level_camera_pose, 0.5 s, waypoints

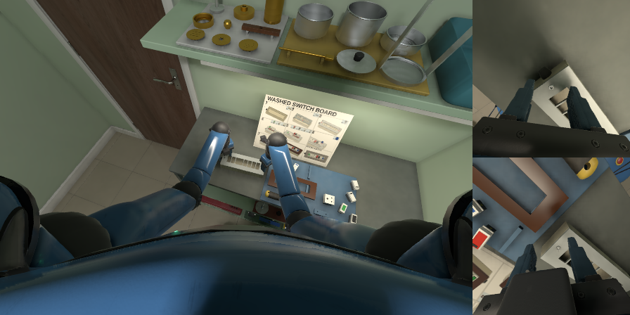R 161 824 388, 0 100 0, -82 0 -57, 52. L -63 842 458, 0 100 0, 90 0 44, 52. Base. Camera 1752, 0 88 47, 100 0 0
R540706347500600500418500443052 L484710365500600500590500544052 B500500500

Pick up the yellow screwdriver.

R570705330500600500425500434052 L488703361508600497509502600052
